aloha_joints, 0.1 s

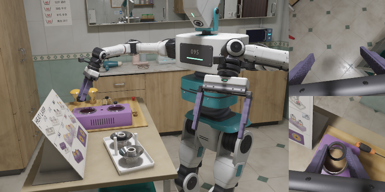R joints 74 81 -73 102 -108 68 35, 523 -486 176, 46 -10 -88, -21 -98 0, 50. L joints 95 77 -79 118 -109 88 60, 491 403 269, 47 18 -86, 35 -94 0, 128. Torso joints 387. Base. Camera 1114 874 625, -57 -76 -30, -79 61 -4
[1.654, 1.341, -1.386, 2.062, -1.895, 1.538, 1.051, 1.00, 1.288, 1.414, -1.275, 1.773, -1.890, 1.187, 0.617, 0.39, 0.387, 0.000, 0.000, 0.000]

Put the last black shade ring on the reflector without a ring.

[1.654, 1.342, -1.386, 2.062, -1.895, 1.538, 1.051, 1.00, 1.274, 1.358, -1.270, 1.853, -1.936, 1.213, 0.696, 0.31, 0.387, 0.000, 0.000, 0.000]
